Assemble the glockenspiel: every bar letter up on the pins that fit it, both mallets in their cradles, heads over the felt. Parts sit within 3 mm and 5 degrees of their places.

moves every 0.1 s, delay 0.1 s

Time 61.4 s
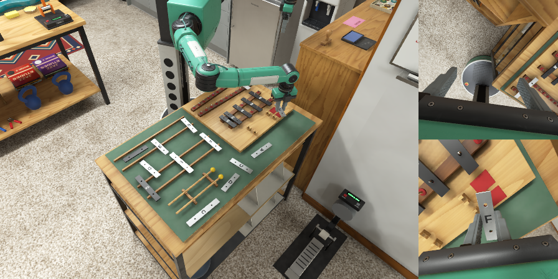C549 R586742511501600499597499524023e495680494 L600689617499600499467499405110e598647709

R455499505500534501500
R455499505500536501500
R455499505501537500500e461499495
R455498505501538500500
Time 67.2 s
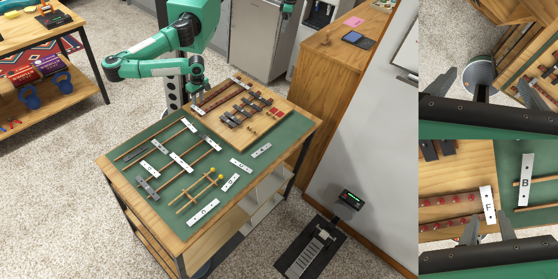C549 R483738520500600500429501430034e390688520 L600689617499600499467499405110e598647709

B495491500
B489480500
B483469500
B478460500
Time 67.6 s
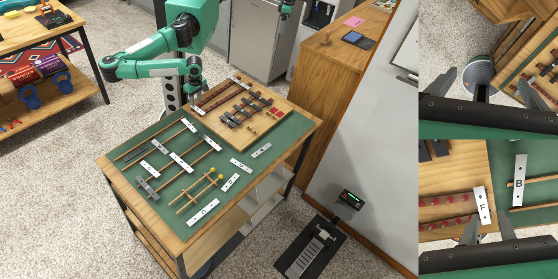C549 R479738517500600500429500430034e387688518 L597690614499600499467499405110e595647706

B474453500
B470447500
B468443500
B468442500
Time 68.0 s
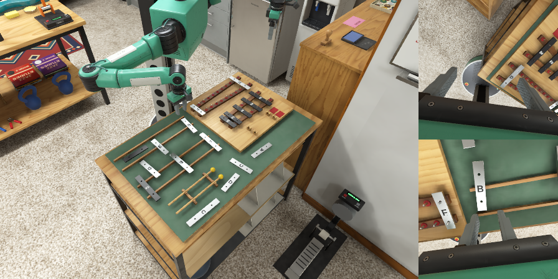C549 R461738500500600500429500430034e370688503 L578689597499600499467499405110e578647691

B469443499
B470445499
B472450499
B475456500
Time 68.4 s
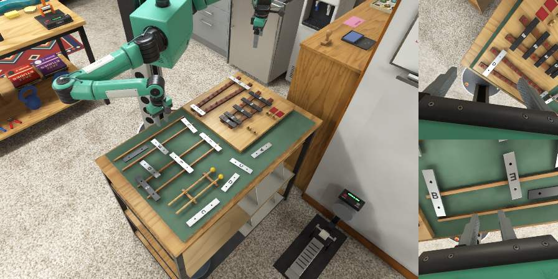C549 R440738482500600500429501430034e350688484 L558689578499600499467499406110e558647672

B480465500
B486475500
B492485500
hold
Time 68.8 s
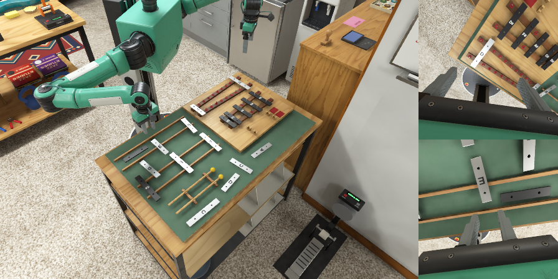C549 R428738471501600501429501430034e337688472 L546689568500600500467499406110e545647661

hold
hold
hold
hold
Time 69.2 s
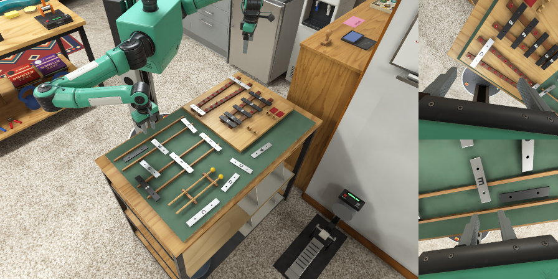C549 R429738471500600500429500430034e336688471 L546689568499600499467499405110e543647660

hold
hold
hold
R500500495 L499499510
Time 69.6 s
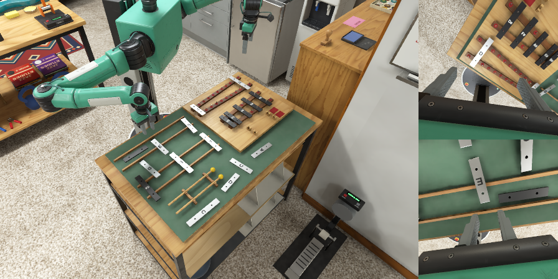C549 R428738471500600500429501430034e336688471 L546689568499600499467499406110e543647659

R501502485500499500500 L498499520
R502504473500498500500 L497499536
R504506463499498500500e507500492 L497499548
R505508454499498500500e511500489 L497499558
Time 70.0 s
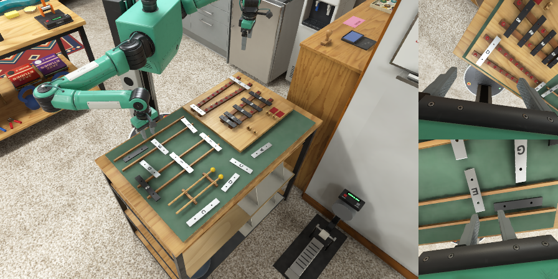C549 R429739465500600501430501429034e337687470 L545689576500600499467499406110e543648667

R505509448499498500500e513498487 L497499562
R505511448499498500500e515499486 L497499563
R504511453499498500500 L496499563
R503509464 L496500563
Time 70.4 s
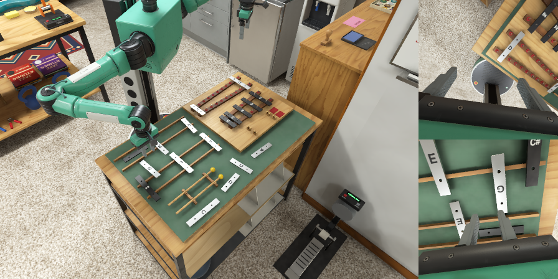C549 R432744441500600501432500427034e341687466 L544689603500600499467499405110e539651691

R502507476499499500500 L496500563e474513555
R501503488 L496499563e470512553
L496499563e468515550
L497499563e466518547
